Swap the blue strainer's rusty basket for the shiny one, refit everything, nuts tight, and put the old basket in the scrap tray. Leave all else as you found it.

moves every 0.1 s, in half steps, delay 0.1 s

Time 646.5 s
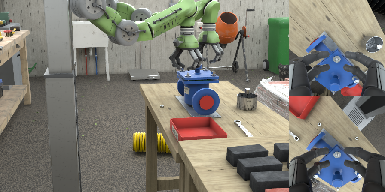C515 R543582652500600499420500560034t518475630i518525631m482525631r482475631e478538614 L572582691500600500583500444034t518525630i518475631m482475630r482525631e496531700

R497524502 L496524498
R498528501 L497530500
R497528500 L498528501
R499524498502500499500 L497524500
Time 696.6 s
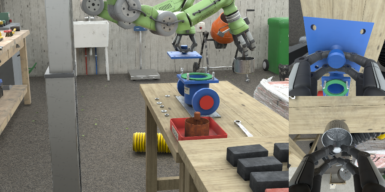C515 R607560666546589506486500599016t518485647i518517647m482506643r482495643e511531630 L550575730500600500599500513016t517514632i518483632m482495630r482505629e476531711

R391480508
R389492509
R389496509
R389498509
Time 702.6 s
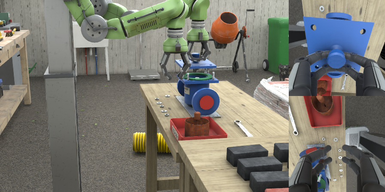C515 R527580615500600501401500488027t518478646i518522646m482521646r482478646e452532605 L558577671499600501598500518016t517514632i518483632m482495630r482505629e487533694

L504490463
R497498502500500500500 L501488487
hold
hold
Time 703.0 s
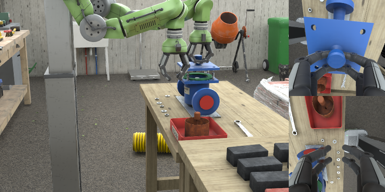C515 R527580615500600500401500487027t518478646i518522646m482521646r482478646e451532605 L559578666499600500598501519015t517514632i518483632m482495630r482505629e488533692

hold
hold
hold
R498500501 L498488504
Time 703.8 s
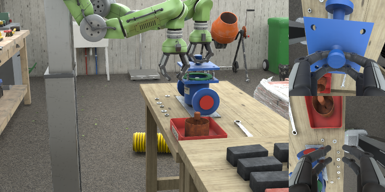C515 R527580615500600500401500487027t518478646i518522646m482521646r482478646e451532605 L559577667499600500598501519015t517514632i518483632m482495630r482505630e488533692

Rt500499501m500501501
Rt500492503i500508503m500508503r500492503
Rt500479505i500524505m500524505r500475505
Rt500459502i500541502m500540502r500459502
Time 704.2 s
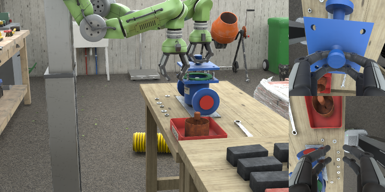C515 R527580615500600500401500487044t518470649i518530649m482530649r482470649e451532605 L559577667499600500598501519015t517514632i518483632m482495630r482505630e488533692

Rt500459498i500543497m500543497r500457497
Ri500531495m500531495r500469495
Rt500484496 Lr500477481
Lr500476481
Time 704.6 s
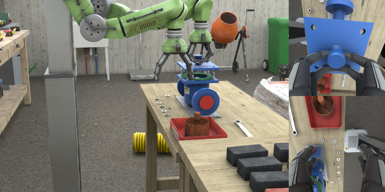C515 R527580615500600500401500487126t518429648i518572647m482572647r482428647e451532605 L559577667499600500598501519015t517514632i518483632m482495630r482505629e488533692

Lm500523480r500478481
Rt501500500
Rt500505500i500497500m500497500r500503500 L497490500r500477481
R496502501t500511500i500491500m500491500r500509500 L496498501
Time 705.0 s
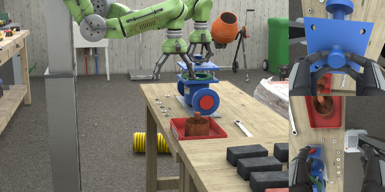C515 R527580615500600500401500487126t518426647i518573646m482573647r482427646e451532605 L559578667499600500598501519015t517514632i518483632m482495630r482505629e488533692

R496504501t500512500i500488500m500488500r500512500 L496506501i500529479r500476481
Rt500510500i500488500m500489500r500512500 L496510501m500524481
Rt500507500i500488500m500489500r500511500 L498508501m500523481r500477481
Rt500506500i500488500m500489500r500512500e506510501 L497506500m500524481r500476481e503496498
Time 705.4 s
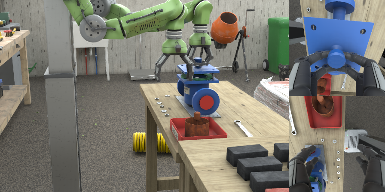C515 R527581615500600500401500487102t518440647i518558647m482559647r482441647e451532605 L559582667499600500598501519015t517514632i518483632m482495630r482505629e488535692

Rt500505500i500488500m500489500r500512500 L498504501
Rt500506500i500488499m500489500r500512500 L496500501
Rt500507500i500488493m500489495r500512494
Rt500508500i500488489m500488491r500512490
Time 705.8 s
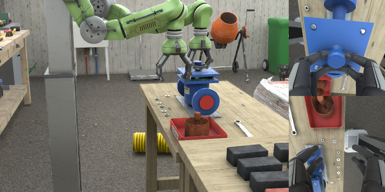C515 R527581615500600500401500487080t518448647i518543645m482545646r482456646e451534605 L559584667499600500598501519015t517514632i518483632m482495630r482505629e487536693

Rt500509499i500488486m500488485r500512485
Rt500509495i500489490m500489488r500511489
Rt500509491i500490494m500489492r500510493 L497494500
Rt500509489i500497498m500496498r500503498 L497502500
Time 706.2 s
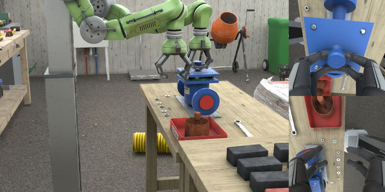C515 R527581615500600500401500487053t518459642i518528631m482530631r482471631e451534605 L559585667499600500598501519015t517514632i518483632m482495630r482505629e487536693

Rt500512488i500497499m500496499r500504499 L496506501
Rt500510492m500497500 L496512501500500500500t502483488i500524484m500521485r500479485
Rt500508496i500498500 L497506502t501494496i500511495m500509495r500491495
Rt500499503i500497499m500497499r500503499 L496500501t499501500i500500501m500501500r500499500
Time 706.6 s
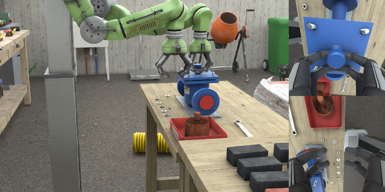C515 R527581615500600500401500487038t518472631i518526630m482526631r482474630e452534605 L559588667500600500598500519016t518515632i518483632m482495630r482505630e487537693

R498500501t500500503i500490497m500491497r500509497 Lt499501500i500499500m500499500r500501500
Rt500498499i500500501m500501500r500500501 Lt500501500i500498500m500499500r500502500
Rt500501497i500502501m500502501r500498501 Lt500502499i500498499m500498499r500502499
Rt500501498 Lt500505499i500496499m500495499r500505499
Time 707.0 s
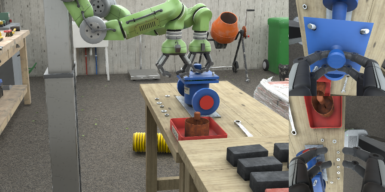C515 R527581615500600500401500487036t518471632i518523630m482523630r482477630e452534605 L559588667499600500598501519021t517517633i518480633m482493631r482508630e487537693

Rt500504499 Lt500510500i500491498m500485500r500514500
Lt501512499i500487498m500481500r500519501
Lt501507499i500492499
Li500497499m500491500
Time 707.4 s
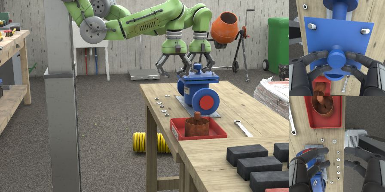C515 R527581615500600500401500487034t518475631i518525630m482525631r482475630e452534605 L558588667499600500598501519043t518529632i518470631m482476630r482524631e487537693

L498498501t501499499i500502500r500504500
hold
Li500502500m500499500
hold
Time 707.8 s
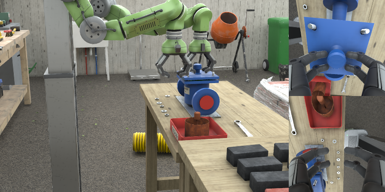C515 R527581615500600500401500487034t518475631i518525630m482525631r482475630e452534605 L558588667499600500598501519040t519528631i518471631m482472630r482528631e487537693

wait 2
R498506504 L498478501
R499514508 L498456501
R499520513 L497440502
R499526516 L489440505t500497500i500503500m500503500r500497500
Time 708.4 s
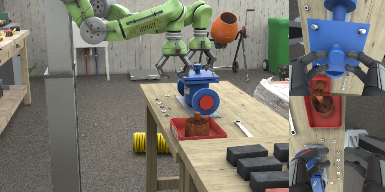C515 R527583616500600500401500487034t518475631i518525630m482525631r482475630e452535605 L558582667499600500598501519040t519528631i518471631m482472630r482528631e488534692

R499534516 L457456523500502500500t500498499i500504499m500503499r500496499
R499542516 L424478541t500494498i500511496m500510497r500489496
R499546516 L405492552500504500500t499500500i500502499m500502500r500498499
R500546514 L400498555t500496499i500508498m500508498r500493498
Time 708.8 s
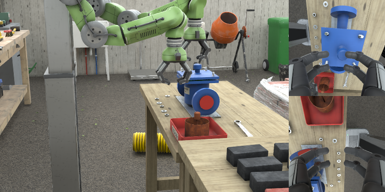C515 R527591619500600500401500487034t518475631i518525630m482525631r482475630e452539604 L548574672500600500598500518030t519524629i518478629m482478629r482521629e475533698

R502548510 L400506555501504502500t500501501i500496502m500496502r500504502
R503550505 L403516553t500501501r500504502
R503550500 L411534550501504502500
R504548495 L418556543
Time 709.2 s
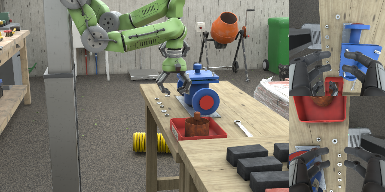C515 R528602621500600500401500487034t518475631i518525630m482525631r482475630e453543604 L528576684501600500599499515032t518524630i518476630m482476630r482523630e454536705

R506548491 L436578535501502502500
R504548488 L454594525
R505546487 L476604514
R504542485 L489608505
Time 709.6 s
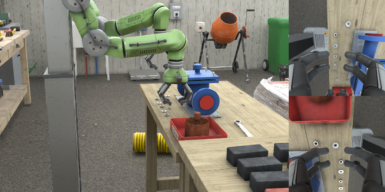C515 R529613619500600500401500487034t518475631i518525630m482525631r482475630e454546605 L516593690500600500599500514034t518525631i518475630m482475631r482525631e441544708

R504534485 L498606501
R504526488 L500600500
R503518491 L499580498
R501512492 L497556500
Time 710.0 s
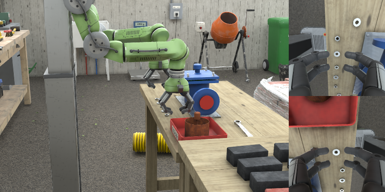C515 R530620616500600500401500487034t518475631i518525630m482525631r482475630e455548606 L515616691499600500599501514034t518525631i518475630m482475631r482525631e441549708

R499506496 L498528501
hold
hold
hold
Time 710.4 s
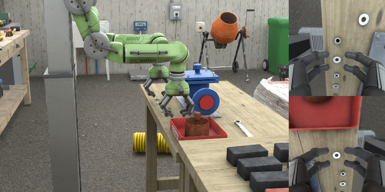C515 R530621615500600500401500487034t518475631i518525630m482525631r482475630e455548606 L515621691500600500599500514034t518525631i518475630m482475631r482525631e440550708

hold
hold
R500500500 L502500499
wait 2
R500498500
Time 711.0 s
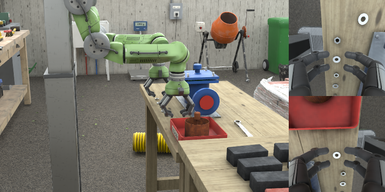C515 R531621615500600500401500487034t518475631i518525630m482525631r482475630e455548606 L515621691500600500599500514034t518525631i518475630m482475631r482525631e441550708

hold
R500500500500496500500
R501504502500484500500 L500504500
R504508502500470500500 L499508498
R506508501500466500500 L497508500
R504510502500468500500 L497510500
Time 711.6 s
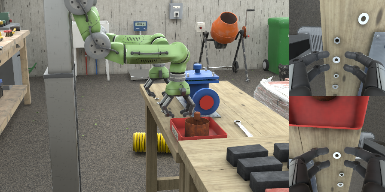C515 R531622615500600500404500472034t518475631i518525630m482525631r482475630e456548606 L515622690500600500599500514034t518525631i518475630m482475631r482525631e441550708

R503516500499480498500 L498518501
R500524500 L498524501
R498526501 L498526501
R498522501 L500522500
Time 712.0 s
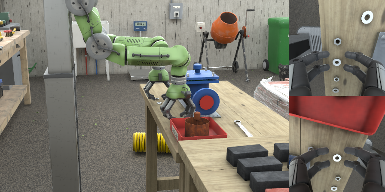C515 R532626616500600500408500461034t518475631i518525630m482525631r482475630e457549606 L515626690500600500599500514034t518525631i518475630m482475631r482525631e441551708

R500514500 L497514500
Rt500503500i500497500m500497500r500503500 L500506500t500495500i500503500m500503500r500497500
R499502498t500509500i500492500m500492500r500508500 Lt500493500i500508500m500508500r500492500
Rt500501500i500499500m500499500r500501500 L500502500i500511500m500511500r500490500
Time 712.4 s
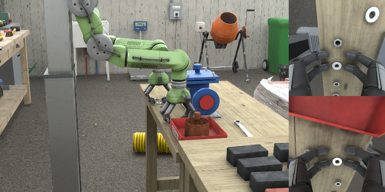C515 R532629616500600500408500461031t518476631i518523630m482524631r482476630e457549606 L515629690500600500599500514030t518523631i518476630m482476631r482524631e442552708

Rt500502499i500496498m500496498r500504498 Li500505500m500505500r500495500
R498500501t500501500i500496500m500496500r500503500 Li500505500m500505500r500495500
Rr500504500 Lt500499500m500500499r500500499
Rt500503500i500496501m500496501r500504501 Lt500498500
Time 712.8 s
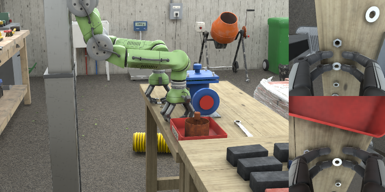C515 R532629616500600500408500461022t518480630i518518630m482518630r482481630e457550606 L515629690500600500599500514017t518518631i518484630m482483631r482517631e442552708

Rt500504500i500497500m500501500r500499500 Lt500499500i500501500m500501499r500499499
Rm500501500r500499500 Lt500499499i500503499m500505499r500495499
Rt500499500i500499500m500499500r500501500 Lt500498499i500505498m500507498r500493498
Rt500501499i500496498m500494498r500506498 Lt500499499
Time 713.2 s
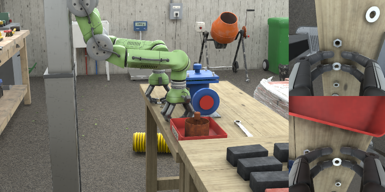C515 R532629616500600500408500461015t518484631i518515630m482518631r482481630e457550606 L515629690500600500599500514013t518516630i518487630m482483630r482517630e442552708

Rt500502498i500494497m500492497r500508497 Lt500499499
Ri500495498r500507498 Lt500499499i500502499m500507497r500493497
Li500502498m500508496r500492496
Ri500498499m500492496r500508497 Lt500498499i500502498m500509496r500491496
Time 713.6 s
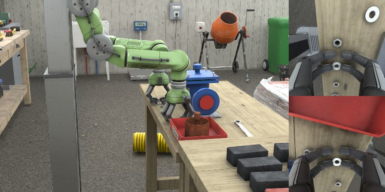C515 R532629616500600500408500461008t518486629i518510628m482517631r482483630e457549606 L515629690500600500599500514007t518515629i518491628m482483631r482517631e442552708

Rt500501499i500498499m500491496 Li500502498r500490495
R500496500t500502500i500497499m500490496r500509496 L498494501t500498499i500502499m500510495
R500484500t500502499i500497499m500489495r500510495 L498480501i500502499m500511495r500489495
R500470500i500497499m500489495r500511495 L500456500
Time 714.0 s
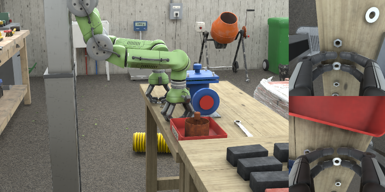C515 R532628616501600500408500461004t518488628i518507627m482516631r482483631e457549606 L515627691500600500599500514003t518513628i518493626m482483631r482517631e441552708

R497458500t500498503i500507504m500498500r500503500 L499432498t500501503i500492504m500503500r500497500
R498444501t500498503i500508504m500497500r500504500 L499412498
R497432500 L497400500i500493504m500504500r500496500
R500422503m500496499r500504499e497492500 L500394500501502502500m500504499r500496499e506468498
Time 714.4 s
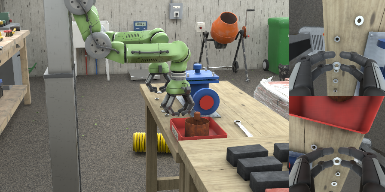C515 R532616616501600500408501461011t518486631i518513630m482517632r482484632e455547606 L515610690501600500599499514011t518514631i518487630m482484632r482516632e440548708

R501418504501504502500r500505498 L507394500501504502500
R504420512501512502500m500495498 L522396500501508502500m500505498r500495498
R507424524498520501500 L539404500501514502500m500505497r500495497
R512430538498530501500m500494497r500506498 L562418498498522501500m500506497r500494497
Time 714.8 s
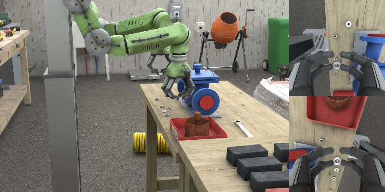C515 R532599618501600500405501469012t518486631i518514631m482517632r482484632e457544605 L519588690500600500600500507011t518514631i518486631m482484632r482516632e446541707

R517440552501542502500 L583442500498530501500
R521450561501552502500m500493496r500506497 L598464500500536500500
R521460568501556502500r500507496 L605480500502540499500m500507496r500493496
R522466573500560500500m500492496 L608492501502540499500
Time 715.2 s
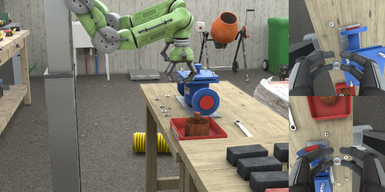C515 R536588631500600499400500504012t518486631i518514631m482516632r482484632e465543607 L539580690500600500598500482011t518514631i518486631m482484632r482516632e466535703

R523468574500560500500m500492496 L606498502500540500500m500508496r500492496
R520468571503560500500m500491495r500508495e546480524 L603498501499540498500m500508495r500492495e557492494
R517470566503556500500 L602498500500538497500m500509495r500491495e594478491
R513476554502546499500r500509495 L590498500500534497500e586474491
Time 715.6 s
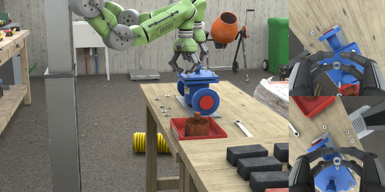C515 R541582646500600500411500546012t518486631i518514631m482516632r482484632e475540612 L562579691499600500589501455011t518514631i518486631m482484632r482516632e487531700

R510484539500534500500m500490495 L568498499499526498500m500510495
R504488524500520500500m500490494 L540500499499516498500m500510494r500490494
R500492510r500510494 L518500497500508497500
R497496502502502499500m500489494r500511494 L502500499m500511494r500489494
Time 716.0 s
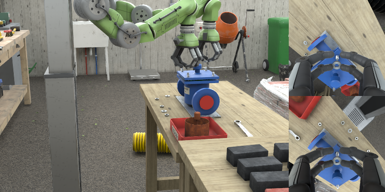C515 R543580652500600499420501560012t518486631i518514631m482516631r482483632e479540615 L572580690499600500582501443011t518514631i518486631m482484632r482516631e497527700

Rm500489494
Lm500512493r500488494
R499500498m500488493r500512493 Lr500488493
Rr500513493
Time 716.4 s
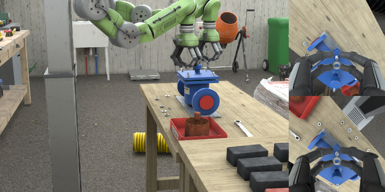C515 R543579652500600500420500561012t518486631i518514631m482516631r482483632e479540615 L572579690500600500582500443011t518514631i518486631m482484632r482516631e496527700

R499502498 L498500501m500513493r500487493
Rm500487493r500513492 Lm500513492
Rr500514492 Lr500486492
Lm500514492
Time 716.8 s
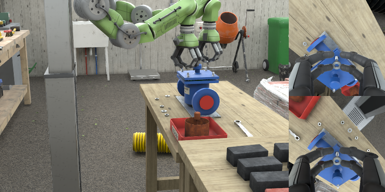C515 R543580652500600500420500560012t518486631i518514631m482516631r482483632e479540615 L572580690500600500582500443011t518514631i518486631m482484631r482516631e496527700

Rm500486492r500515491 L497500500
Lm500515491r500485492
R500504500m500485492 L498504501r500485491
R500514500r500516490 L498514501
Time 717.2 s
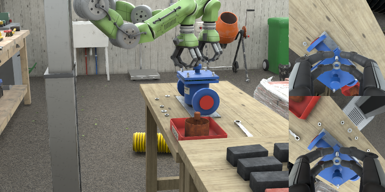C515 R543580652500600500420500560012t518486631i518514631m482516631r482483632e479540615 L572580690500600500582500443011t518514631i518486631m482484631r482516631e496528700

R497520500m500485491 L498522501m500516491r500484491
R496522501m500484491r500517490 L499524498m500516490
R498518501 L497518500r500483490
R498510501r500517489 L498510501m500517490
